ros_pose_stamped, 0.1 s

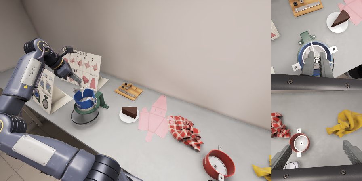R 423 -287 356, 49 9 -87, 18 -98 0, 110. L 302 609 316, 42 -18 -89, -40 -92 0, 11. Base. Head 35 42. Camera 40 49 723, 61 43 -67, 57 -82 0
right_pose: {position: {x: 0.4226, y: -0.2867, z: 0.3564}, orientation: {x: -0.962, y: -0.085, z: -0.258, w: 0.025}}
right_gripper: {position: 0.1095}
left_pose: {position: {x: 0.3021, y: 0.6094, z: 0.3159}, orientation: {x: 0.952, y: -0.198, z: 0.230, w: 0.048}}
left_gripper: {position: 0.0109}
base: {forward: 0.0000, left: 0.0000, turn_left: 0.000}
head: {pan: 0.612, tilt: 0.732}

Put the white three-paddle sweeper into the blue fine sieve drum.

left_pose: {position: {x: 0.3022, y: 0.6092, z: 0.2963}, orientation: {x: 0.953, y: -0.198, z: 0.223, w: 0.048}}
left_gripper: {position: 0.0004}
